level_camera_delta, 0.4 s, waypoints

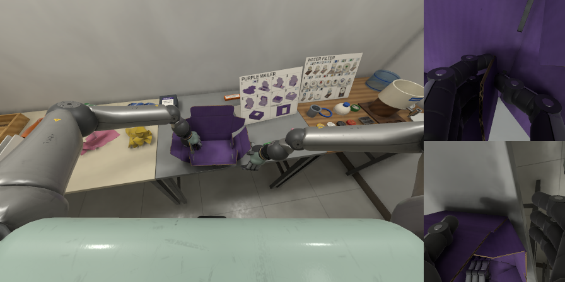R 186 664 344, -25 90 34, -8 33 -94, 85, tips 0 -53 145, 23 50 147, 0 50 147, -23 50 147. L -100 708 446, 17 97 19, -96 20 -18, 0, tips 0 7 142, 23 -9 147, 0 -7 147, -23 -5 146. Base. Head 0 56. Camera 1550, 0 83 56, 100 0 0

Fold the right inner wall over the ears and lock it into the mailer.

R454491496523503471501t500500500i500500500m500500500r500499500 L499516496499501501500t500488495i500512496m500511496r500508497 B500500500
